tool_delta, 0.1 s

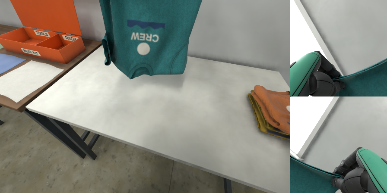R 165 -63 427, -27 64 72, -11 -77 63, 0, tips 16 39 125, 22 53 126, 4 48 126, -13 47 121, -27 49 110. L -86 -63 429, 27 64 72, -11 76 -63, 0, tips 13 -40 125, 17 -53 126, 3 -49 126, -13 -47 122, -28 -49 109. Base. Head -4 36. Camera 423, 1 74 67, 100 -1 0

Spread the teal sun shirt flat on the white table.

R501500501500500500500t501525489i498484494m501494497l500500500 L498500500500500500500t504474489i502516494m501508496r500500500l500499500 B493477520
